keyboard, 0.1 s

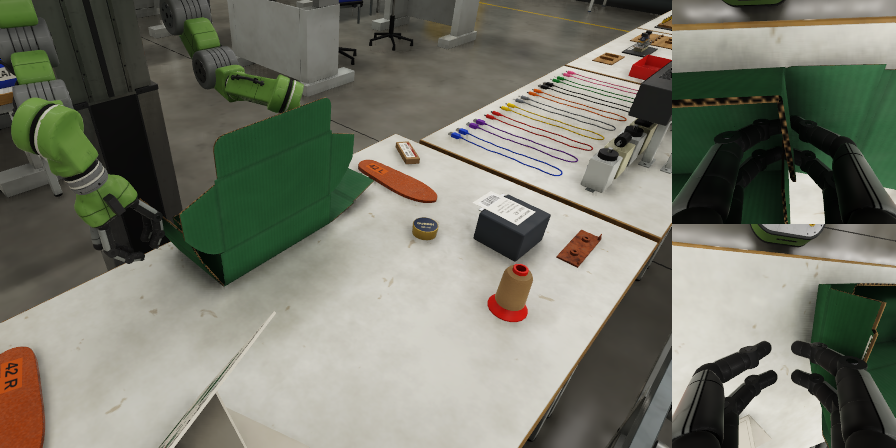R -337 547 656, 29 95 11, 63 -28 73, 21, tips 19 -21 144, 18 16 143, -18 16 143, -18 -16 143. L -66 637 954, 14 98 -15, 74 -1 68, 0, tips 19 12 148, 18 -2 140, -18 -7 142, -18 7 141. Base. Camera 663, 2 60 80, 100 -3 0

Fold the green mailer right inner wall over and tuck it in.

R> d9 r4 w9 i1 l1 z39 index 0 5 0
